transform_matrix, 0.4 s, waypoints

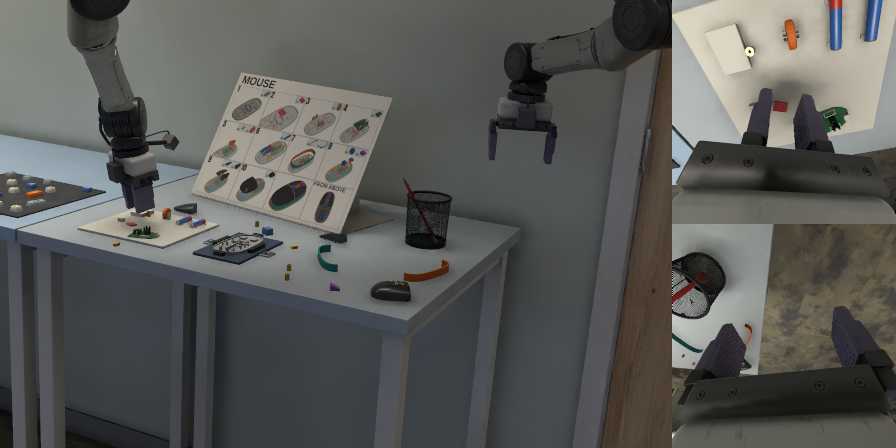R 54 -265 197, 0 0 -100, -43 -90 0, 94. L 344 397 50, 7 -18 -98, -95 -33 0, 27. Base. Camera -1479 734 542, 89 -37 -27, -36 -93 6
right matrix: 0.901 -0.434 -0.002 0.054 -0.434 -0.901 -0.004 -0.265 0.000 0.005 -1.000 0.197; gripper: 0.094
left matrix: 0.319 -0.946 0.066 0.344 -0.927 -0.325 -0.184 0.397 0.196 -0.003 -0.981 0.050; gripper: 0.027
base: 0.000 0.000 0.000

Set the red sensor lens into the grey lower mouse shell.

right matrix: 0.901 -0.434 -0.002 0.054 -0.434 -0.901 -0.004 -0.265 0.000 0.004 -1.000 0.197
left matrix: 0.319 -0.946 0.066 0.344 -0.927 -0.325 -0.184 0.398 0.196 -0.002 -0.981 0.025
